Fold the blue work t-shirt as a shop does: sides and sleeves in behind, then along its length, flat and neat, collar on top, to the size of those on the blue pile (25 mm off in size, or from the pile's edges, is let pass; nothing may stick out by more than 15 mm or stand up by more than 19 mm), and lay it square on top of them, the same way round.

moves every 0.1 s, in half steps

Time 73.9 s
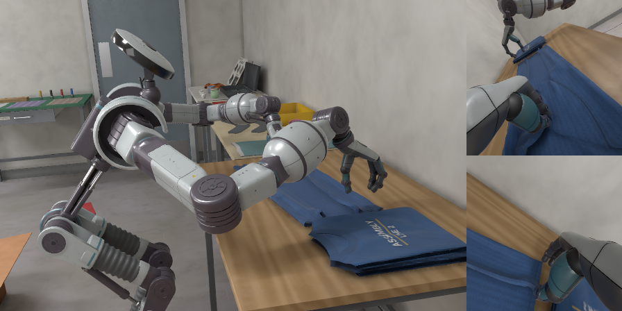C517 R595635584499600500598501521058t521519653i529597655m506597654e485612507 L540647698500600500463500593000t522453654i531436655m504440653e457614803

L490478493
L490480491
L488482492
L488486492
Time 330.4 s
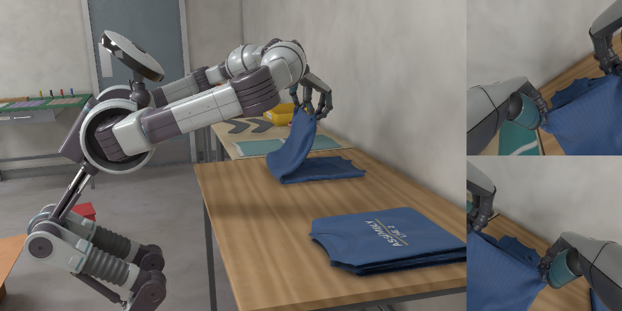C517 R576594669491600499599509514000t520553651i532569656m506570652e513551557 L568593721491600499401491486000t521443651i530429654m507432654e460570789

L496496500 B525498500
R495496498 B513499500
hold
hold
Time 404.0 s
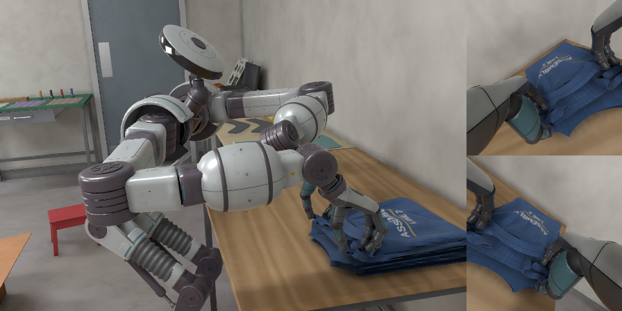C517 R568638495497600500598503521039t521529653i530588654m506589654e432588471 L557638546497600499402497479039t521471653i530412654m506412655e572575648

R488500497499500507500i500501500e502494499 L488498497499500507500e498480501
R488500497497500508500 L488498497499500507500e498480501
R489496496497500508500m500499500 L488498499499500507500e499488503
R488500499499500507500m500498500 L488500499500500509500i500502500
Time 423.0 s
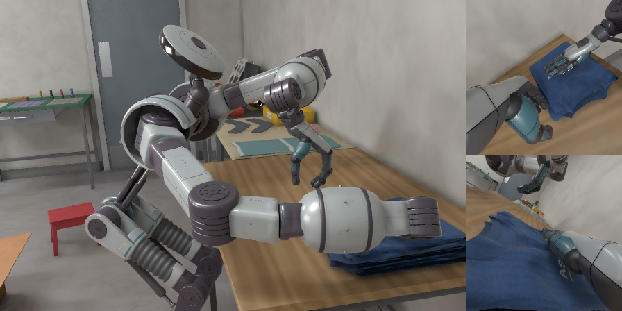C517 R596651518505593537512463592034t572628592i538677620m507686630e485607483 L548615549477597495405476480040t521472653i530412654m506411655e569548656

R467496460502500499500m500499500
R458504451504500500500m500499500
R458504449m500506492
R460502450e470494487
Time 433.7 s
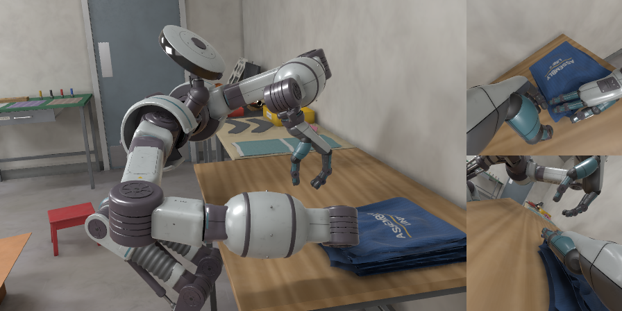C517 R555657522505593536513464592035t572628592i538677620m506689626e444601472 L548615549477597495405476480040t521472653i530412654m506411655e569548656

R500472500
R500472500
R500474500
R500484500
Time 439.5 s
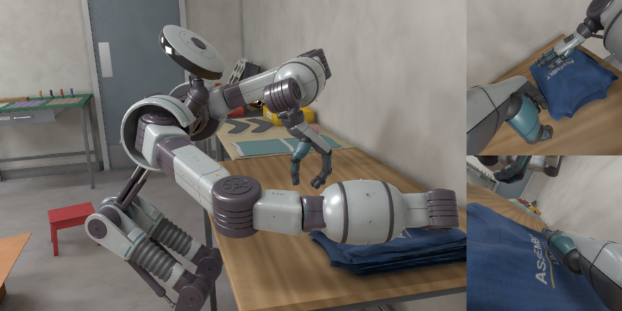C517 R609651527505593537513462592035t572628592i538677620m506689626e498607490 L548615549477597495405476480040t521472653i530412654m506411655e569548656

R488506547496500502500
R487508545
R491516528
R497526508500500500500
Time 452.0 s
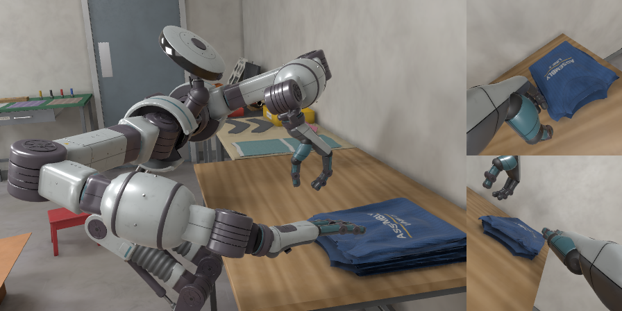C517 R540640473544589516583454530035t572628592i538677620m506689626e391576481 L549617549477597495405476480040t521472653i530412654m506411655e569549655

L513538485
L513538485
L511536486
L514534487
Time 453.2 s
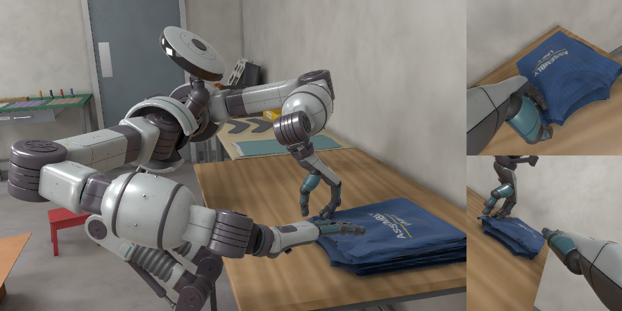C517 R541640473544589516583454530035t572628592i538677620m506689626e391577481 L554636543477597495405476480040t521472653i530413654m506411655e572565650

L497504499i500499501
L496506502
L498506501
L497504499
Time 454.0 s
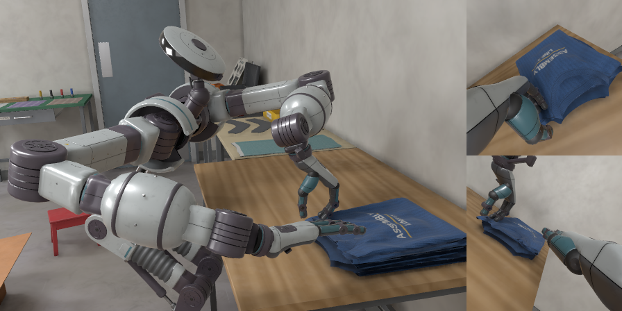C517 R541640473544589516583454530035t572628592i538677620m506689626e391577481 L552637544477597495405476480040t521472653i530411655m506411655e572566650

L496502500
L496502500i500501500
Lm500501499
hold
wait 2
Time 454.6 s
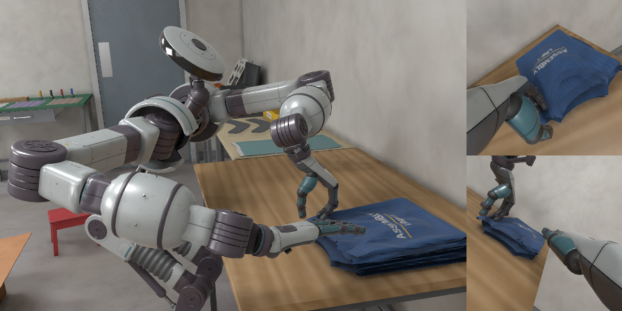C517 R541640473544589516583454530035t572628592i538677620m506689626e391577481 L552638544477597495405476480040t521472653i530412654m506412654e572566650

L496500500
L494500501m500499501
L494500501
L496500500
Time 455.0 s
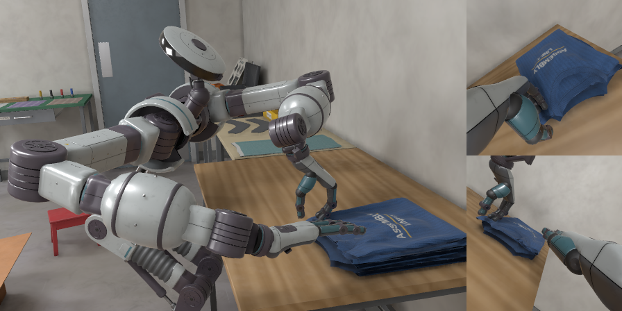C517 R540640473544589516583454530035t572628592i538677620m506689626e391577481 L551638544477597495405476480040t521472653i530412654m506411655e572566650

L496500500
L496500500
hold
Li500500501
hold
Lm500501499
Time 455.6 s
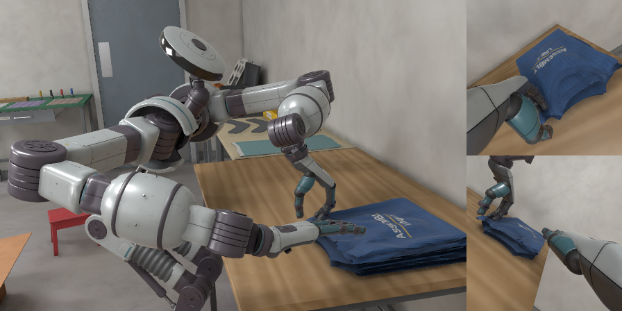C517 R541640473544589516583454530035t572628592i538677620m506689626e391577481 L550638544477597495405476480040t521472653i530412655m506411655e572566649

Lt500501500i500499500m500499500
L500490500t500505500i500495500m500496500
L500480500t500508500i500490499m500492500
L500474500t500511500i500486499m500490500
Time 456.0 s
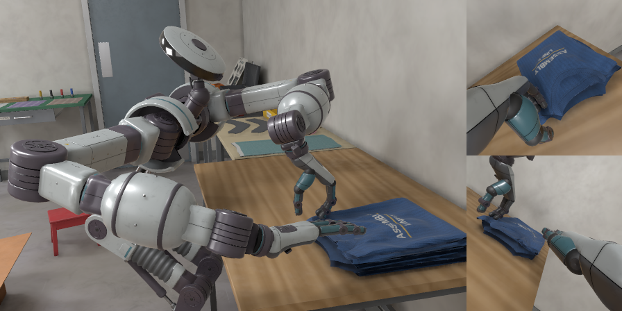C517 R541640473544589516583454530035t572628592i538677620m506689626e391577481 L550635544477597495405476480051t521477653i530405655m506406654e572565649

L500476500t500512500i500488499m500489500
L498478501t500512500i500490500m500488500
L500480504t500512500i500491500m500488500
L500476509t500512500i500490500m500488500
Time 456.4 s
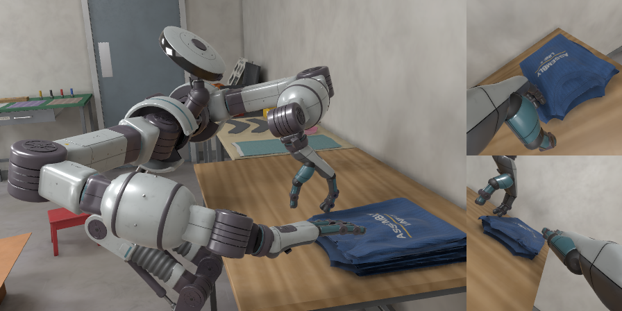C517 R541640473544589516583454530035t572628592i538677620m506689626e391577481 L550630544477597495405476480080t521492653i530392655m506392655e571562650

L499470513t500512500i500489500m500489500
L498466516t500511500i500489500m500489500
L498466521t500511500i500489500m500489500e497462519
L497468528t500511499i500491500m500489500e493444525
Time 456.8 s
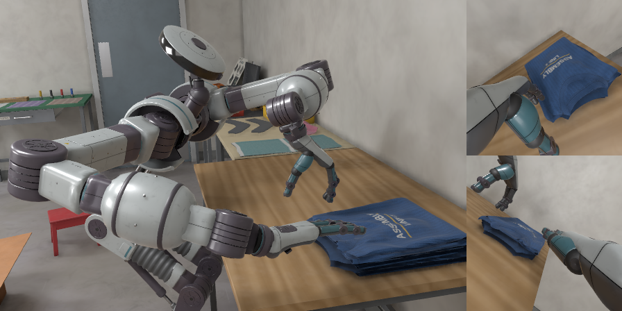C517 R541640473544588516583453530035t572628592i538677620m506689626e391576481 L549623548477597495405476480109t521507654i530377655m506378655e571557654

L496470530t501509498i500494500m500490500e496450530
L496474535i500495499e500470530
L497474537
L495480537501500502500
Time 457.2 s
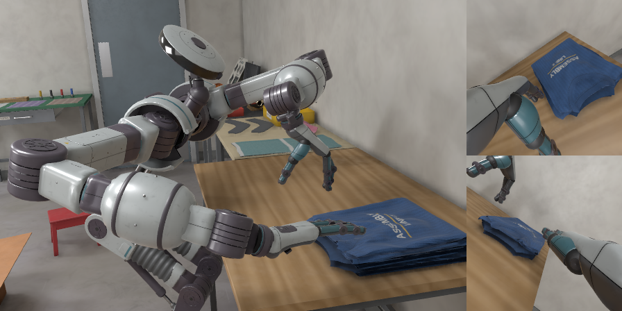C517 R541640473544589516583453530035t572628592i538677620m506689626e391576481 L548617556477597495405476480119t522513652i530372654m505370655e571549660

L496484535t500501500
L495488528
L496492521
L499496512
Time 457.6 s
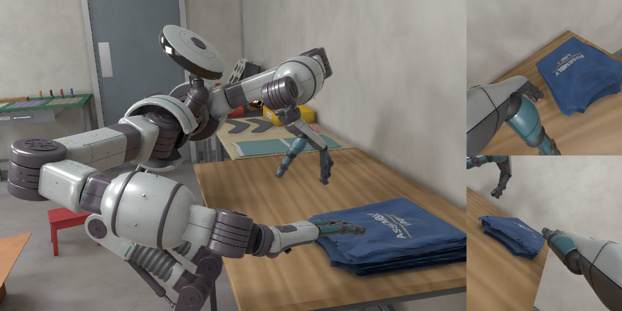C517 R541640473544589516583453530035t572628592i538677620m506689626e391576481 L547615561476597495405476480119t522514652i530373654m505370655e572547666

hold
hold
hold
L499502487
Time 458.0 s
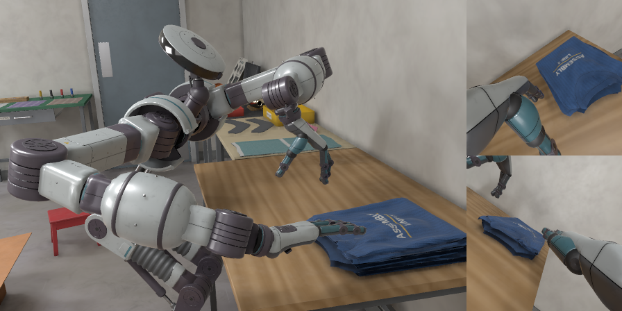C517 R541640473544589516583454530035t572628592i538677620m506689626e391576481 L548615561476597495405476480119t522514652i530373654m505370655e572547667

L498506475
L496512462
L497518453
L496526447
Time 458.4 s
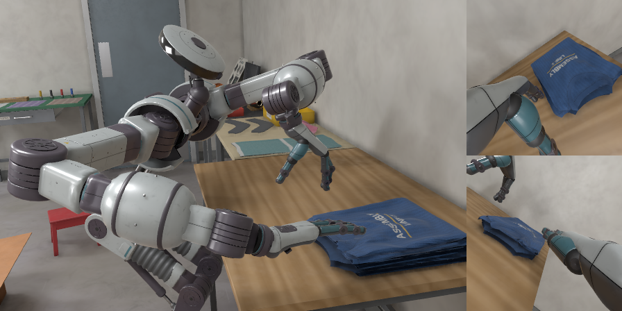C517 R541640473544589516583454530035t572628592i538677620m506689626e391576481 L547618553476597496405476480119t522514652i530373654m505370655e571549659

L496532447
L494536452
L495538459
L496540467
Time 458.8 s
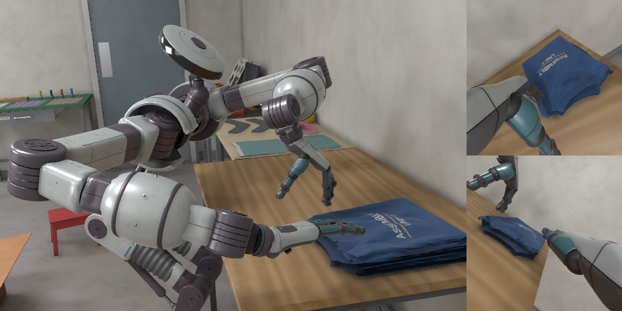C517 R541640473544589516583454530035t572628592i538677620m506689626e391576481 L546626543476597496405476480119t522514652i530373654m505370655e569554649

L497540473
L496536482
L497528488
L500518496
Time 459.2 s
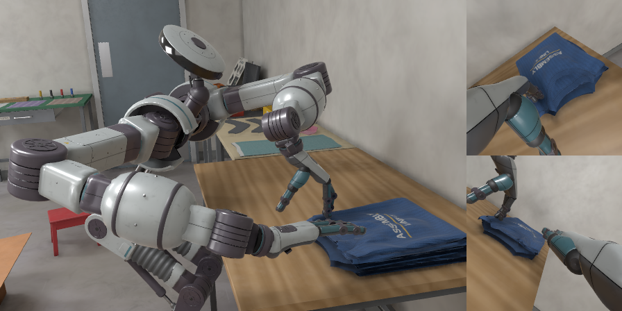C517 R541640473544589516583454530035t572628592i538677620m506689626e391576481 L545633539476597496405476480119t522514652i530373654m505370655e568558644

L500512500
L500510500
L500510500e507522501
Re500504500 L498508501e505532502
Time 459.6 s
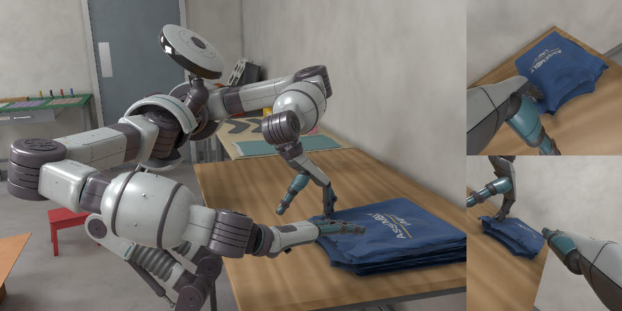C517 R540640473544589516583453530035t572628592i538677620m506689626e391576481 L545635539476597495405476480119t522514652i530373654m505370655e568561644

L499506503e507528501
L499504503
L499502503
L498502505
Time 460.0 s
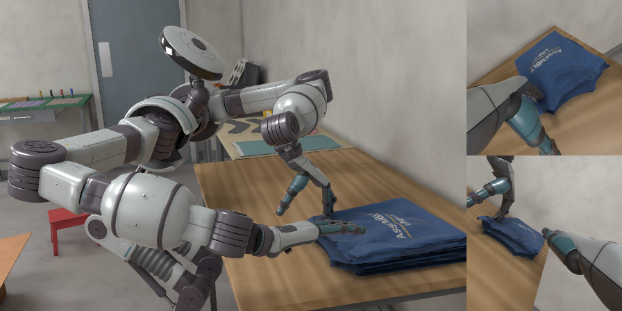C517 R541640473544589516583453530035t572628592i538677620m506689626e391577481 L545635540477597495405476480119t522514652i530373654m506370655e569564644

L496504506
L498502505i500497499
L498502505
L496502506i500497499
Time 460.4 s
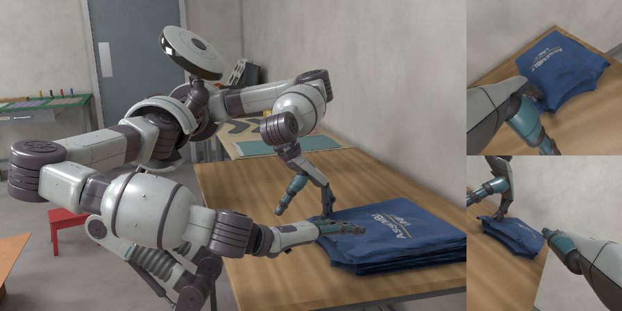C517 R541640473544589516583454530035t572628592i538677620m506689626e391577481 L545636541477597495405476480119t522514652i530370654m506370655e570564645

L496502506i500498499
L496502506
L498502505
hold
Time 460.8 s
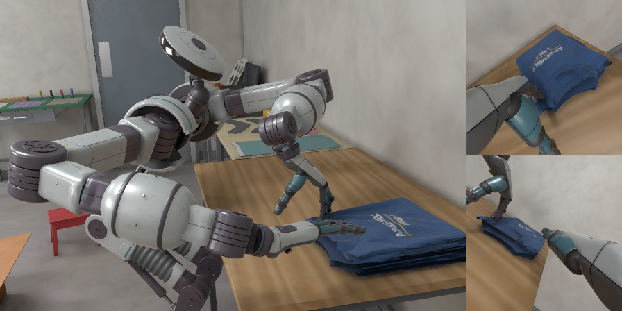C517 R541640473544589516583454530035t572628592i538677620m506689626e391577481 L544636542477597495405476480119t522514652i530373654m506370655e570564646

Li500496498
Li500495498
hold
L498500501i500494498
L497500503m499500499
L498502505i499494497
L498502505
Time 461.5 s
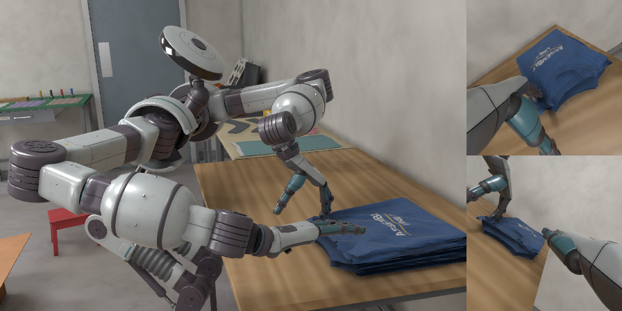C517 R540640473544589516583454530035t572628592i538677620m506689626e391577481 L544636542477597495405476480119t522514652i530368653m506369654e570564646

L498500505i500498499
L498500505i500497499m499500501
L498500505
Li500497499m500501501
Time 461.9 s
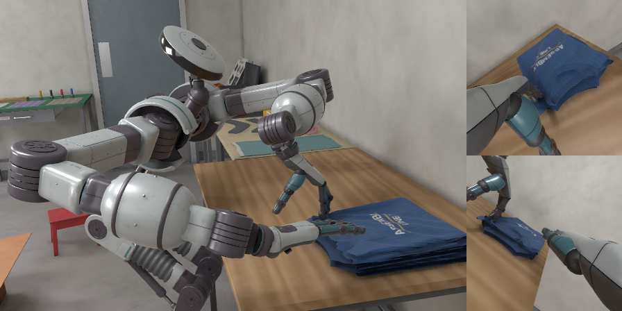C517 R541640473544589516583454530035t572628592i538677620m506689626e391577481 L543636543477597495405476480119t522514652i530368653m505369654e570564647

hold
Li500501500
hold
L500500500i501502500
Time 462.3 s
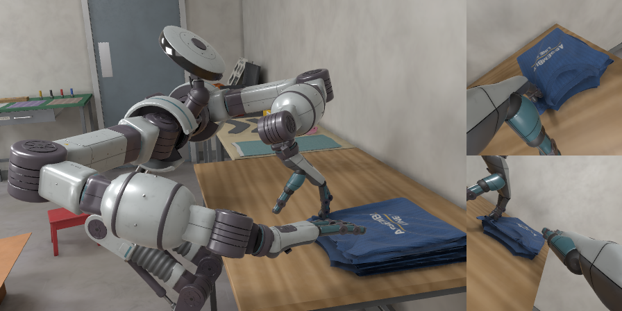C517 R541640473544589516583454530035t572628592i538677620m506689626e391577481 L543635544477597495405476480119t522514652i529368652m506370654e570564647

L500494500
L500486500i501502501
L500482500i500501501
L500480500
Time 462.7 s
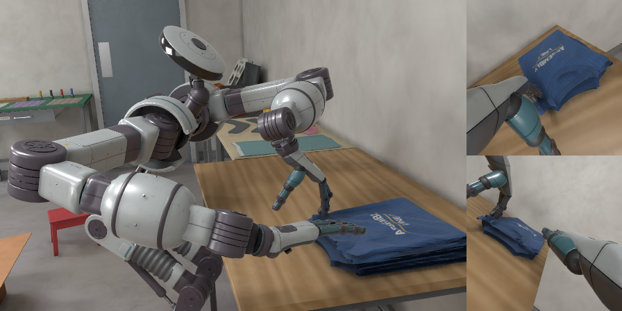C517 R541640473544589516583454530035t572628592i538677620m506689626e391577481 L543633544476597495405476480119t522514652i530370653m506370655e570563647

L500480500
L500482500
L501482502
L502482504
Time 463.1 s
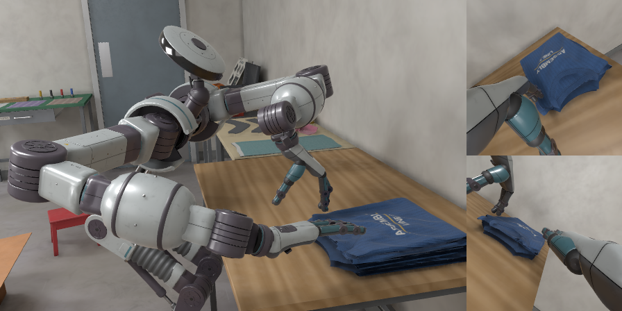C517 R541640473544589516583454530035t572628592i538677620m506689626e391577481 L543628544476597495405476480119t522514652i530370653m506370655e570561648

L504476509
L506470513
L505468517
L505472522e499464522
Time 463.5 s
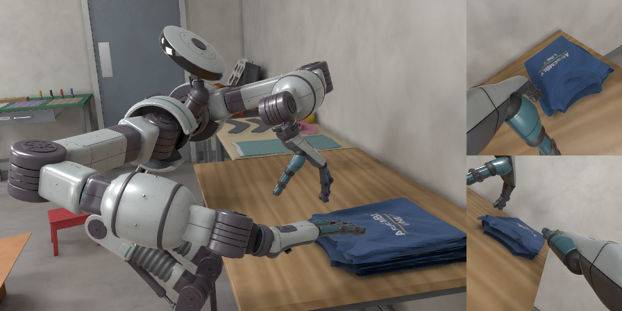C517 R541640473544589516583454530035t572628592i538677620m506689626e391577481 L544622547476597495405476480119t522514652i530370653m506370655e570558651

L508474527e495446528
L507474532e498452536
L508478538
L509480540
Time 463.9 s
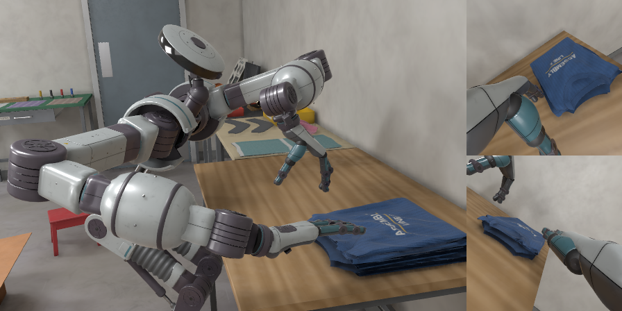C517 R540640473544588516583453530035t572628592i538677620m506689626e391576481 L546617554477597495405476480119t522514652i530370653m506370655e570549658

L509484540
L506488539
L503492531
L503496523
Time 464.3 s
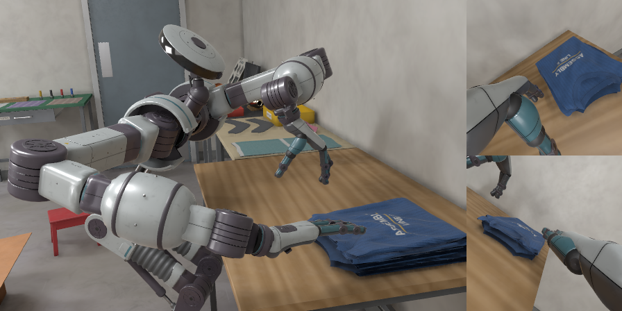C517 R541640473544588516583453530035t572628592i538677620m506689626e391576481 L547615562476597495405476480119t522514652i530370653m506370655e572548666

L503498512
L502500504
hold
hold
hold
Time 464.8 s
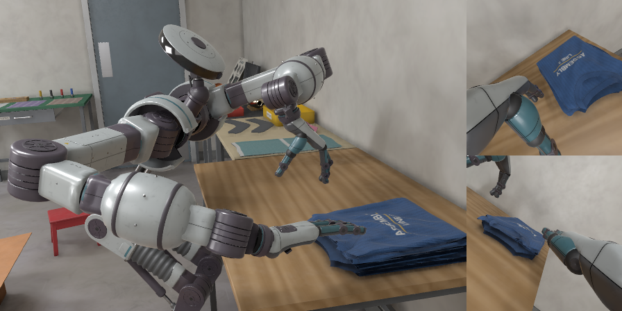C517 R541640473544589516583454530035t572628592i538677620m506689626e391576481 L547615563476597495405476480119t522514652i530370653m506370655e573548667

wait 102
R500494500 L501496506
R498486501499502503500e495504502 L499492512
R497476503498502505500e493504503 L500488520
R497470503499502507500 L500486524
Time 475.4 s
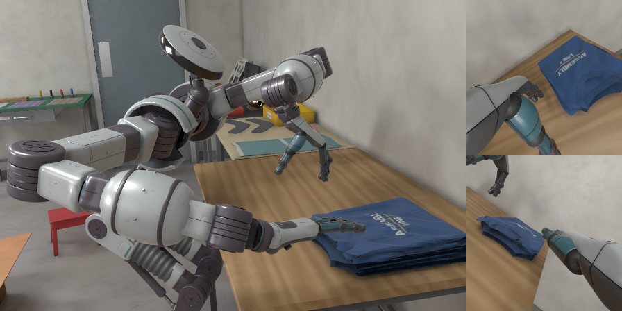C517 R540638473542589515584455530035t572628592i538677620m506689626e390577481 L547613565476597495405476480119t522514652i530370653m506370655e573547670

R496464502499504507500 L500482529
R496464502498504510500 L500480530
R495460502498504510500 L499478533
R495460502498504510500 L499478533
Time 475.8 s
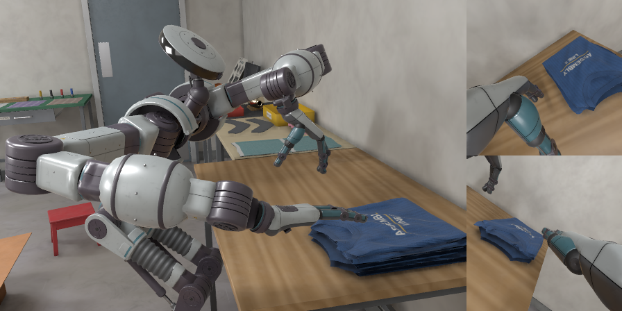C517 R539630473536592513588462528035t572628592i538677620m506689626e389573482 L547609571476597495405476480119t522514652i530370653m506370655e573545676

R495460502498504510500 L499480533
R497462503498504510500 L501480532
R497462503497504508500 L501480532e498484534
R497462503497504508500 L500480530
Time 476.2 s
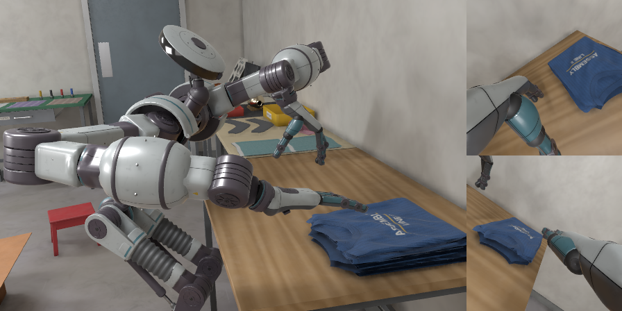C517 R538622474530595510591468526035t572628592i538677620m506689626e389568483 L547605579476597495405476480119t522514652i530370653m506370655e573543683

R495460502498504510500 L499480531
R495460502498504510500 L499480531
R496462502496504511500 L501478532
R496462502496504511500 L501480532
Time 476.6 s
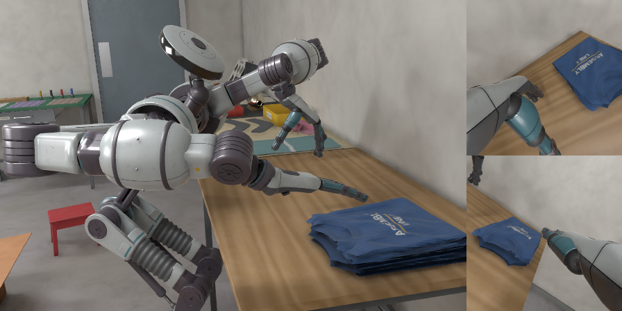C517 R537614474523597506594476523035t572628592i538677620m506689626e389565483 L547600585476597495405476480119t522514652i530370653m506370655e573540690

R497464503497504508500 L500482530
R496468502499504507500 L501484526
R496476502499502507500 L500486520
R498484501500502504500 L499490513
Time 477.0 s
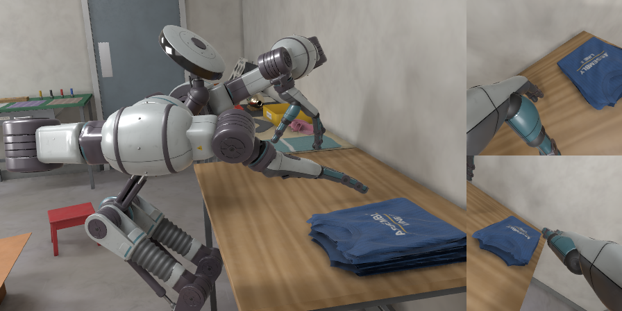C517 R535607474518598504596482521035t572628592i538677620m506689626e390563483 L547597591476597495405476480119t522514652i530370653m506370655e572539696

hold
hold
L500500500
hold
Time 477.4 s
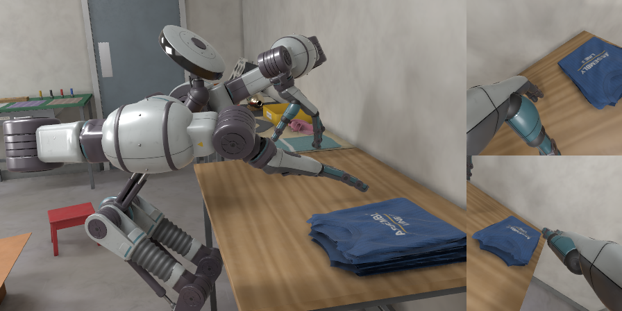C517 R535606474517598504596482521035t572628592i538677620m506689626e391563483 L547596592476597495405476480119t522514652i530370653m506370655e572539697

R500498500
hold
Rt502499501i500499501
Rt519483510i498491510m500495506
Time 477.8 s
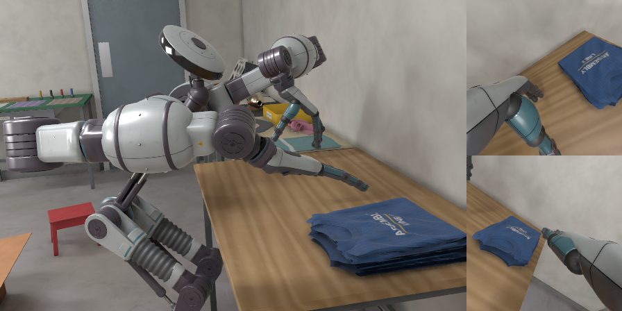C517 R535606474517598504596482521036t574627592i538676620m506689626e391563483 L547596592476597495405476480119t522514652i530370653m506370655e572539697

Rt527450532i496481519m500478518
Rt509415551i493464528m499461523
Rt461391553i494463524m499457520
Rt430403534m500467512
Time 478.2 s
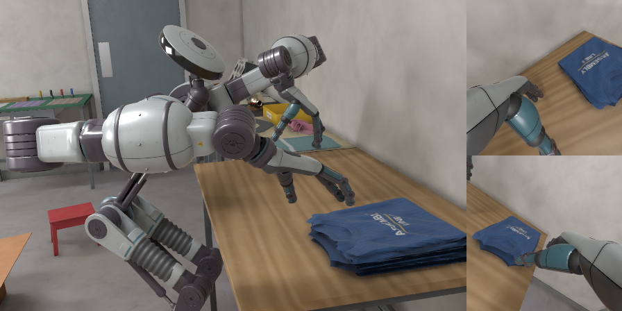C517 R535606474517598504596482521091t575532650i531639650m506647651e391563483 L547596592476597495405476480119t522514652i530370653m506370655e572539697

Rt440442512i499485506m500478505
Rt468469498
Rt488487496i500497501
Rt491493498m500498500
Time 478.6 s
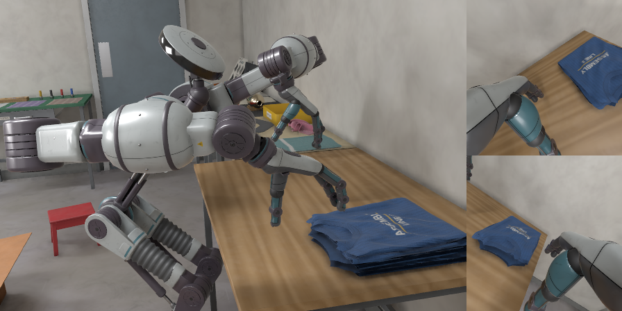C517 R535606474517598504596482521119t527488652i530630653m506631654e391563483 L547596592476597495405476480119t522514652i530370653m506370655e572539697

hold
hold
hold
hold
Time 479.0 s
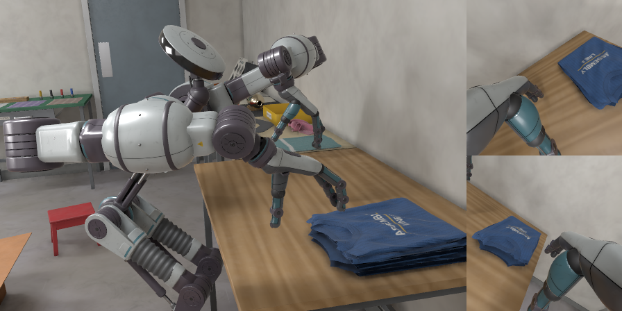C517 R535606474517598504596482521119t522486652i530630653m506631654e391563483 L547596592476597495405476480119t522514652i530370653m506370655e572539697

hold
hold
hold
hold
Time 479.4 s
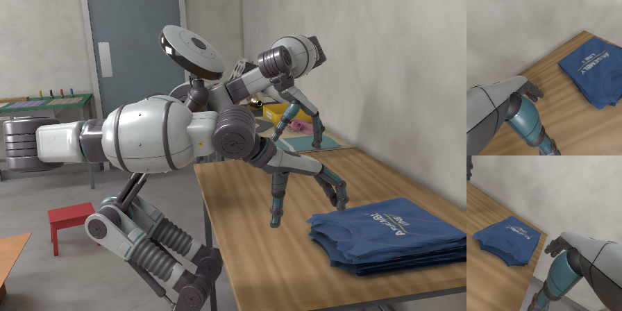C517 R535606474517598504596482521119t522486652i530630653m506631654e391563483 L547596592476597495405476480119t522514652i530370653m506370655e572539697

hold
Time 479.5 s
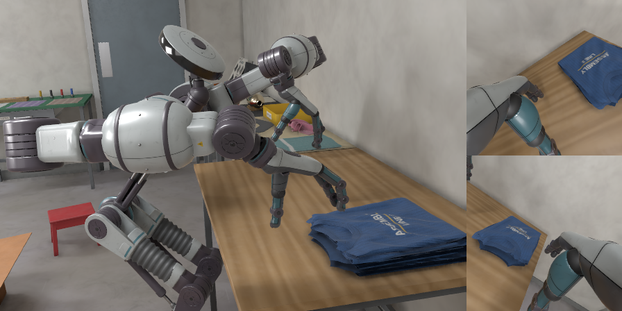C517 R535606474517598504596482521119t522486652i530630653m506631654e391563483 L547596592476597495405476480119t522514652i530370653m506370655e572539697

hold
hold
hold
hold
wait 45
done
